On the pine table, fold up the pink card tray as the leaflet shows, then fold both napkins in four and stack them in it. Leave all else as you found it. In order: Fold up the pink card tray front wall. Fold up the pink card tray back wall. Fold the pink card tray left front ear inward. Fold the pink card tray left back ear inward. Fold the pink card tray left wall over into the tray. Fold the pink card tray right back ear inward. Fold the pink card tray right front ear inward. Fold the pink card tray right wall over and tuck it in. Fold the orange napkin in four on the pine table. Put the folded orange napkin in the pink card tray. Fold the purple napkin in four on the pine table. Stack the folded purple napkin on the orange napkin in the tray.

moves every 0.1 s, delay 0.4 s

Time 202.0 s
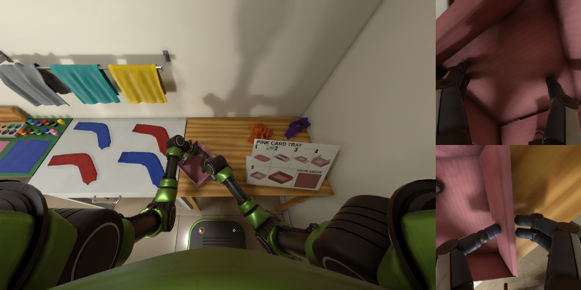C557 R488710332504600496572494431019t500481627i512517630m488518630e550657253 L462714358499600500599501517126t500575645i512426647m488426647e445655268 E500557

hold
Lt500497501
Li500501500
hold
Lm500501501
Lt500497501
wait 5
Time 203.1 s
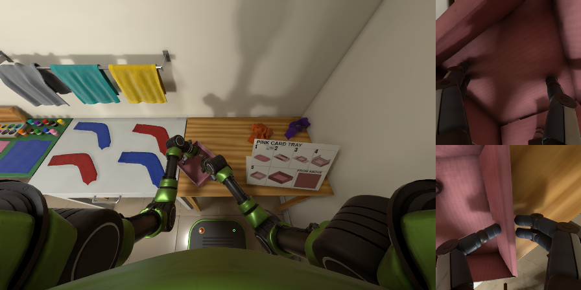C557 R488710332505600496572494431020t500481628i512517630m488518630e550657253 L462714358499600501599501517126t500575645i512426647m488426647e445655268 E500557

hold
hold
hold
Lm500501500
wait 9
Li500501500
Li500501500
Li500500501
R502502498 Li500500501
R502501498
R501501499 Li500501500
R501501499t500501500
R501501499
hold
hold
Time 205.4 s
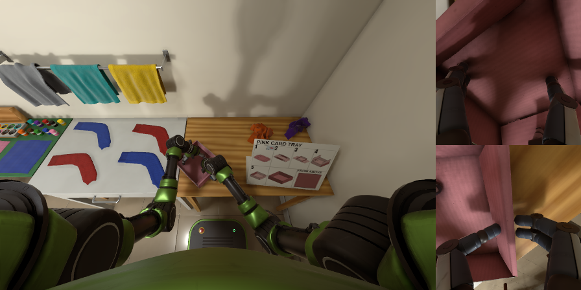C557 R488710332505600495572494431020t500481628i512517630m488518630e550657253 L462714358499600501599501517126t500575645i512426647m488426646e445655268 E500557

Lt500498501
hold
Li500501500
Lt500497501
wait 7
